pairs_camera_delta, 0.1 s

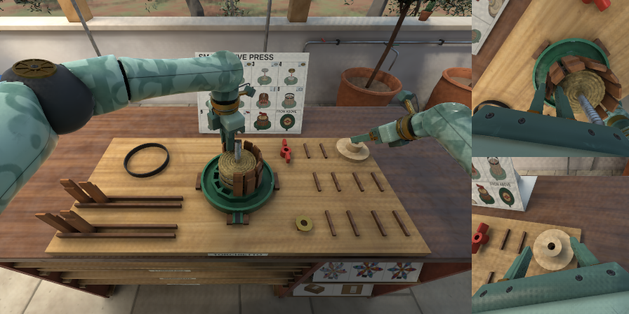R 421 -68 651, -25 7 97, 92 -29 26, 75. L -25 -40 579, 0 67 74, 50 64 -58, 20. Base. Head 0 48. Camera 552, 0 -67 -74

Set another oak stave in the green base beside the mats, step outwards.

R: position x=+0 y=+0 z=+0 | L: position x=-1 y=-9 z=-10 rotation rx=+0.1 ry=+0.0 rz=+0.0 | base forward=+0 left=+0 turn_left=+0.0
